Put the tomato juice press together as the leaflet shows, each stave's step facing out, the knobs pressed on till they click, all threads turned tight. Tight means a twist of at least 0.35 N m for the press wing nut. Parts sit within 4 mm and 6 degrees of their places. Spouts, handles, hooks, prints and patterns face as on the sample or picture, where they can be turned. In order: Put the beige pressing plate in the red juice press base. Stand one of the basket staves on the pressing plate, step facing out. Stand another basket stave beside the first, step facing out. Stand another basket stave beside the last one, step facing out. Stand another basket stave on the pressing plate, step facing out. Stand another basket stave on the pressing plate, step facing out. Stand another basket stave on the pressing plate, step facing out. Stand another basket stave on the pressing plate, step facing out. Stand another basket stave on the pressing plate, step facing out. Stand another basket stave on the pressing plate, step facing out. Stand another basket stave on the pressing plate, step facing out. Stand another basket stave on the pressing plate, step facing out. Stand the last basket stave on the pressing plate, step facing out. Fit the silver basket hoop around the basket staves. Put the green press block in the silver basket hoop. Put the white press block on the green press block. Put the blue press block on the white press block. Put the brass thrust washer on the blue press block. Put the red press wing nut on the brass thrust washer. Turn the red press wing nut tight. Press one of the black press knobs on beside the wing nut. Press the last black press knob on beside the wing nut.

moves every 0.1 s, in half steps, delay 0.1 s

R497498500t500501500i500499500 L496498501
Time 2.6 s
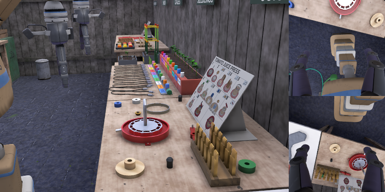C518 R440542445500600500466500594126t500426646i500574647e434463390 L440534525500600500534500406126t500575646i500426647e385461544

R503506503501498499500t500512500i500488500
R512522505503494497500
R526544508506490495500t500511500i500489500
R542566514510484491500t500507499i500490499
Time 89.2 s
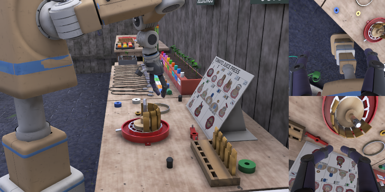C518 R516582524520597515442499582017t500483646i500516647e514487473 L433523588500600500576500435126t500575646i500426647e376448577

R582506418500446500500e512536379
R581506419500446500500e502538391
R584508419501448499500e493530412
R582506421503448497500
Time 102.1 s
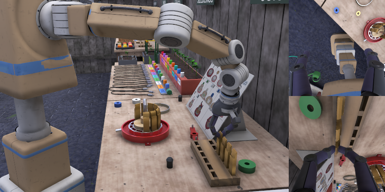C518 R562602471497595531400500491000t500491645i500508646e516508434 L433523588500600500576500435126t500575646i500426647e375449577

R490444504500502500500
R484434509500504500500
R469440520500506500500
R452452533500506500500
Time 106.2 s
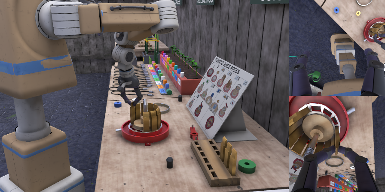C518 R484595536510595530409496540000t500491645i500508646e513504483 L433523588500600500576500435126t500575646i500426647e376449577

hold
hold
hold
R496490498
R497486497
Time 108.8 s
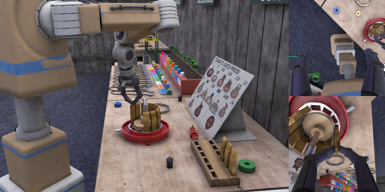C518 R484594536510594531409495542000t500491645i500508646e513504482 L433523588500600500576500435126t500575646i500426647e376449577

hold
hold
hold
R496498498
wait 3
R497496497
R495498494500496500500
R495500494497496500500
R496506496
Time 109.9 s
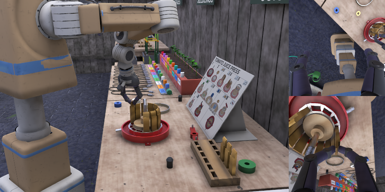C518 R483594535509594532409495541000t500491645i500508646e513504482 L433523588500600500576500435126t500575646i500426647e376449577

R499508499
R499508499
R497496500
R496496498
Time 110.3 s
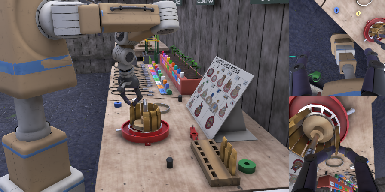C518 R483595535509595531409496540000t500491645i500508646e513505482 L433523588500600500576500435126t500575646i500426647e376448577

hold
hold
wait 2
R499490499
R499484499
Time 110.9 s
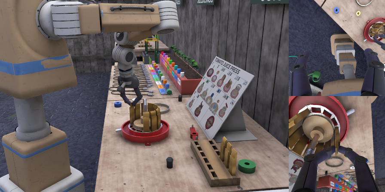C518 R483595535509595530409496540000t500491645i500508646e513505482 L433523588500600500576500435126t500575646i500426647e376449577

hold
hold
hold
R499498501
R500500506501502501500
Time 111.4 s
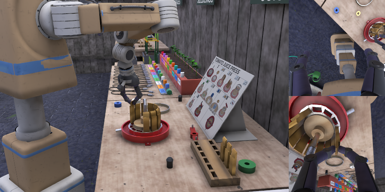C518 R483594535509595530409496540000t500491645i500508646e513504482 L433523588500600500576500435126t500575646i500426647e376449577

R501502507503504503500
R498504504
R499506501501500499500
R497508500
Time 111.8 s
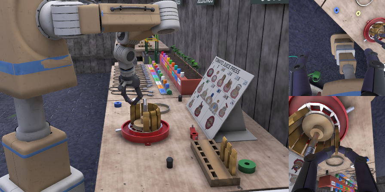C518 R484595536508595531409494542000t500491645i500508646e513505481 L433523588500600500576500435126t500575646i500426647e376449577

R496508498
R499496499t500518491
R499496499
hold
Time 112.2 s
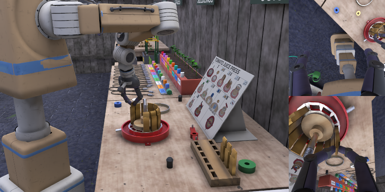C518 R484595536509594532409495542000t500491645i500508646e513505481 L433523588500600500576500435126t500575646i500426647e376449577

hold
hold
hold
R496492498
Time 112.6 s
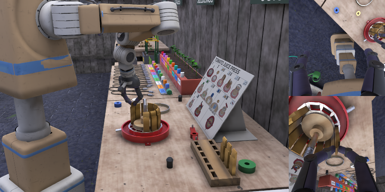C518 R484595536509594532409494542000t500491645i500508646e513505481 L433523588500600500576500435126t500575646i500426647e376449577

R496486498
R497488500
hold
hold
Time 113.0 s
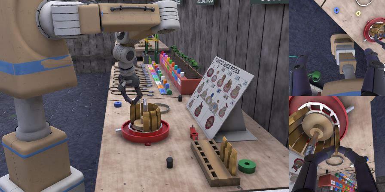C518 R484594536509594532409494542000t500491645i500508646e513504481 L433523588500600500576500435126t500575646i500426647e376449577

hold
R496498498497500500500
R493500498496500498500
R493504498
R494506500
R497508500
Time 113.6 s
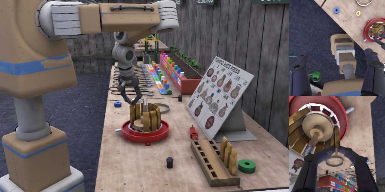C518 R483595536509595530409496542000t500491645i500508646e513505483 L433523588500600500576500435126t500575646i500426647e376449577

R497508500
R496510498
R496510498
R499508499i500471483
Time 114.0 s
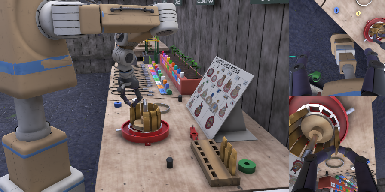C518 R483597536509595530409496542000t500491645i500508646e512506483 L433523588500600500576500435126t500575646i500426647e376449577

R499506499t500509496i500485493
R497504500t500499500i500500501
Rt500498500i500502500
Rt500496500i500504500
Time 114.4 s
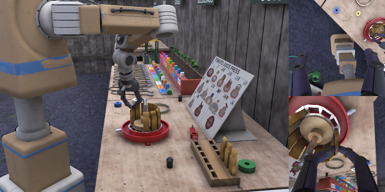C518 R483599536509595530409496542002t500490645i500508647e512508483 L433523588500600500576500435126t500575646i500426647e376449577

Rt500496500i500504499
hold
Ri500504500
hold
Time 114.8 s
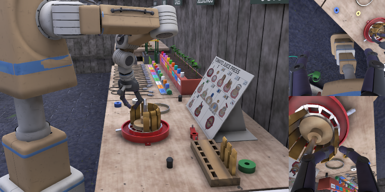C518 R483599536509595530409496542010t500485646i500512646e512508483 L433523588500600500576500435126t500575646i500426647e376449577

R496486498t500498500i500503500
R496468498i500502500
R499448499499498499500
R502428496499496499500
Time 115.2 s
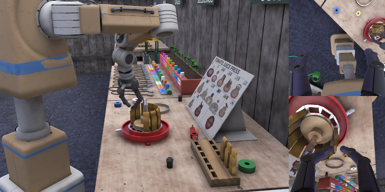C518 R483596536509595530409496542015t500484646i500516646e513506483 L433523588500600500576500435126t500575646i500426647e376449577

R511430488499494499500
R522444477500492500500
R539462460500490500500e521474427
R552482448497490500500
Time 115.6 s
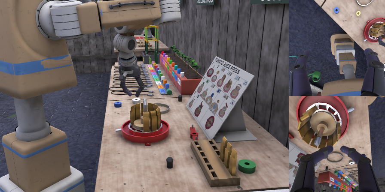C518 R486583533509595530407496538016t500483646i500516646e515497477 L433523588500600500576500435126t500575646i500426647e376449577

R566498435497488500500
R579504423499488499500
R582506418500486497500
R582504418499486499500
